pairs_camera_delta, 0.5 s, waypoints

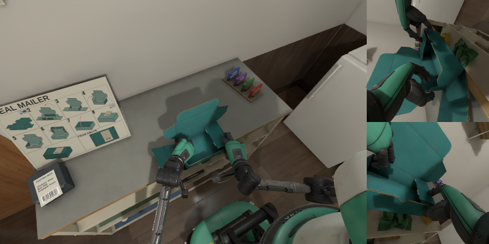R 185 120 780, -3 12 99, -6 -99 12, 51, tips 13 38 125, 25 102 126, 6 107 125, -10 40 66, -21 39 60. L -14 112 766, -32 -12 94, -84 50 -22, 30, tips 13 -23 124, 24 -69 125, 6 -67 125, -10 -40 60, -22 -41 54. Base. Camera 1578, 0 -53 -85

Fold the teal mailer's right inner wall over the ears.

R: position x=+1 y=+1 z=+4 rotation rx=-1.3 ry=+0.5 rz=-0.1 grip=-15 thumb thumb_x=+0 thumb_y=+1 thumb_z=+1 index index_x=+0 index_y=-4 index_z=+1 middle middle_x=+0 middle_y=+0 middle_z=+0 ring ring_x=+0 ring_y=+0 ring_z=+0 little little_x=+0 little_y=+0 little_z=-1 | L: position x=-2 y=+1 z=-59 rotation rx=-14.7 ry=+9.8 rz=-6.2 grip=+22 thumb thumb_x=+2 thumb_y=+10 thumb_z=+0 index index_x=-1 index_y=-11 index_z=+1 middle middle_x=+0 middle_y=-12 middle_z=+1 ring ring_x=+0 ring_y=+0 ring_z=+5 little little_x=+1 little_y=+2 little_z=+6 | base forward=+0 left=+0 turn_left=+0.0
